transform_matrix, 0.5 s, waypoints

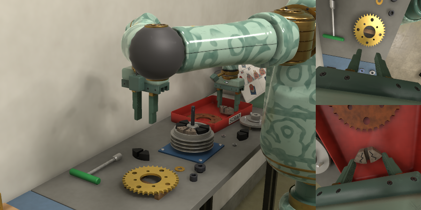R 433 -371 875, 0 0 -100, 99 -12 0, 66. L 359 305 1052, 1 0 -100, -100 1 -1, 34. Base. Camera -196 1081 1402, 53 -79 -32, -83 -56 0
right matrix: 0.117 0.993 -0.001 0.433 0.993 -0.117 0.003 -0.371 0.003 -0.001 -1.000 0.875; gripper: 0.066
left matrix: -0.010 -1.000 0.005 0.359 -1.000 0.010 -0.001 0.305 0.001 -0.005 -1.000 1.052; gripper: 0.034
base: 0.000 0.000 0.000

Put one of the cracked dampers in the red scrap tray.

right matrix: 0.118 0.993 -0.004 0.434 0.993 -0.118 -0.002 -0.372 -0.003 -0.004 -1.000 0.867; gripper: 0.080
left matrix: -0.010 -1.000 0.005 0.359 -1.000 0.010 -0.002 0.305 0.002 -0.005 -1.000 1.051
